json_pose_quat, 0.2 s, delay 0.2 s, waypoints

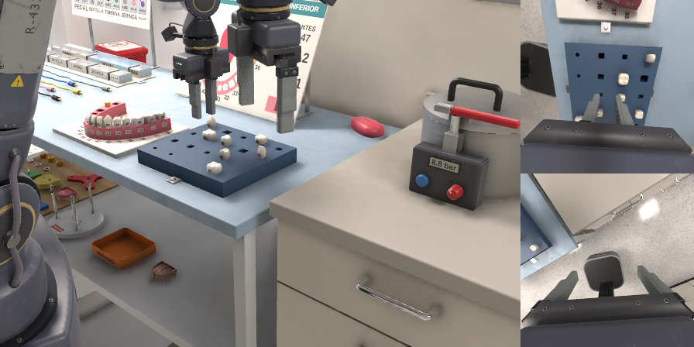R 443 -139 253, 0 1 -100, -12 -99 -1, 110. L 555 269 113, -1 0 -100, 97 24 -1, 27. Base. Camera 35 -781 511, 48 77 -42, 85 -53 -1
{"right": {"position": [0.443, -0.139, 0.253], "rotation": [0.003, -0.998, 0.062, -0.002], "gripper": 0.110}, "left": {"position": [0.555, 0.269, 0.113], "rotation": [0.003, -0.614, -0.789, 0.001], "gripper": 0.027}, "base": [0.000, 0.000, 0.000]}

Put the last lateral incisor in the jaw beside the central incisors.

{"right": {"rotation": [0.003, -0.998, 0.062, -0.001]}, "left": {"position": [0.615, 0.177, 0.096], "rotation": [0.001, -0.613, -0.790, 0.001]}}
